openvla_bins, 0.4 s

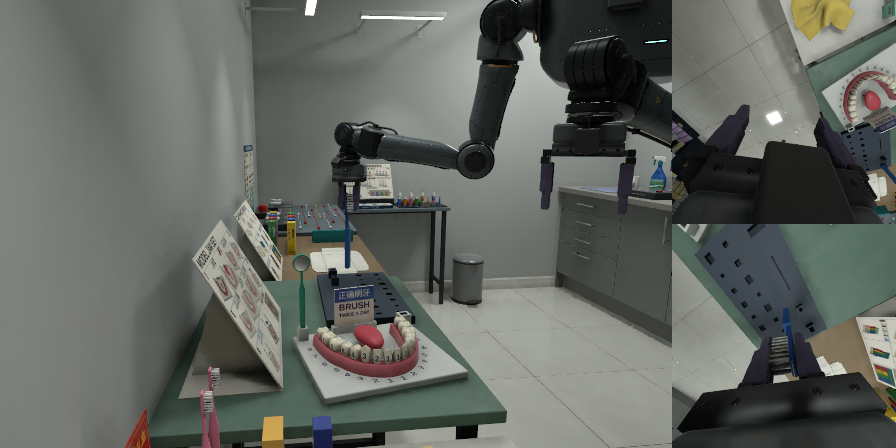R 41 -55 1339, 1 98 19, -97 -4 25, 31. L 386 -32 701, 1 98 18, -86 -8 50, 94. Base. Camera 467, -1 -98 -18

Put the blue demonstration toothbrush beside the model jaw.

157 141 64 128 184 139 1 128 128 128 128 128 128 255 128 128 128
